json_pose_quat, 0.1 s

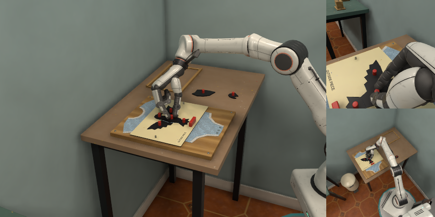R 649 -224 49, -16 48 -86, 96 29 -2, 0, tips 22 52 177, 23 81 179, 9 62 96, -14 59 85, -30 57 77. Base. Camera 651 978 745, 2 -87 -49, -100 -1 -3
{"arm": {"position": [0.649, -0.224, 0.049], "rotation": [0.217, -0.577, -0.773, -0.149], "gripper": 0.000, "thumb": [0.022, 0.052, 0.177], "index": [0.023, 0.081, 0.179], "middle": [0.009, 0.062, 0.096], "ring": [-0.014, 0.059, 0.085], "little": [-0.030, 0.057, 0.077]}, "base": [0.000, 0.000, 0.000]}

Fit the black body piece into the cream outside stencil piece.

{"arm": {"position": [0.652, -0.223, 0.046], "thumb": [0.023, 0.058, 0.176], "index": [0.024, 0.075, 0.177], "little": [-0.030, 0.058, 0.077]}}
